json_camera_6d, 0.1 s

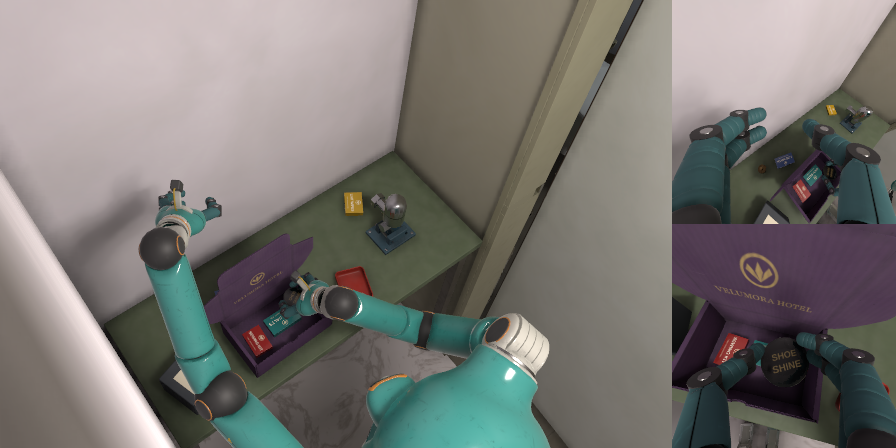R -107 170 1682, -51 1 86, 59 -72 36, 39, tips 0 -30 146, 12 22 145, -12 32 147. L -281 -45 1386, 4 -37 93, 100 7 -2, 40, tips 0 29 146, 12 -27 147, -12 -27 147. Base. Camera 1660, 3 -53 -85
{"right": {"position": [-0.107, 0.170, 1.682], "rotation": [-0.624, -0.693, -0.362, 0.594, -0.721, 0.356], "gripper": 0.039, "thumb": [0.000, -0.030, 0.146], "index": [0.012, 0.022, 0.145], "middle": [-0.012, 0.032, 0.147]}, "left": {"position": [-0.281, -0.045, 1.386], "rotation": [0.061, -0.927, -0.370, 0.997, 0.073, -0.017], "gripper": 0.040, "thumb": [0.000, 0.029, 0.146], "index": [0.012, -0.027, 0.147], "middle": [-0.012, -0.027, 0.147]}, "base": [0.000, 0.000, 0.000]}

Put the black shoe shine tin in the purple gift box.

{"right": {"position": [-0.130, 0.185, 1.676], "rotation": [-0.636, -0.680, -0.366, 0.577, -0.733, 0.359], "gripper": 0.022, "thumb": [0.000, -0.019, 0.142], "index": [0.012, 0.020, 0.145], "middle": [-0.012, 0.018, 0.144]}, "left": {"position": [-0.281, -0.045, 1.386], "rotation": [0.061, -0.927, -0.371, 0.997, 0.073, -0.017], "gripper": 0.040, "thumb": [0.000, 0.029, 0.146], "index": [0.012, -0.028, 0.147], "middle": [-0.012, -0.028, 0.147]}, "base": [0.000, 0.000, 0.000]}
